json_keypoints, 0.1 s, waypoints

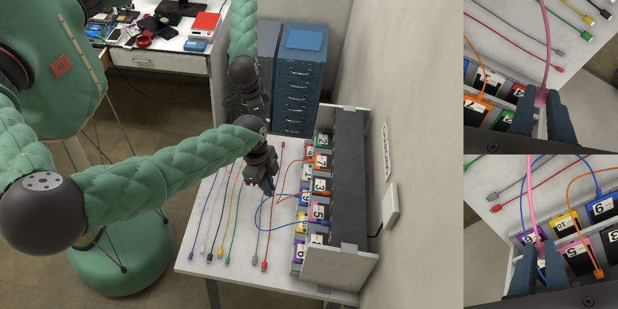R 781 -172 230, 30 -7 -95, 23 97 0, 11. L 711 115 216, 29 11 -95, -35 94 0, 15. Base. Camera 842 -772 1080, -17 63 -76, 97 23 -3
{"right": {"points": [745.1, -163.4, 344.4, 777.7, -186.8, 230.3, 784.7, -156.9, 230.3]}, "left": {"points": [676.4, 102.1, 330.2, 704.6, 131.7, 216.1, 716.7, 99.2, 215.9]}, "base": [0.0, 0.0, 0.000]}

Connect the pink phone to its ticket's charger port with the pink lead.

{"right": {"points": [791.4, -149.1, 335.5, 827.4, -161.8, 221.3, 828.8, -141.8, 221.3]}, "left": {"points": [704.3, 93.5, 344.7, 738.8, 111.0, 230.6, 743.0, 91.4, 230.7]}, "base": [0.0, 0.3, 0.000]}
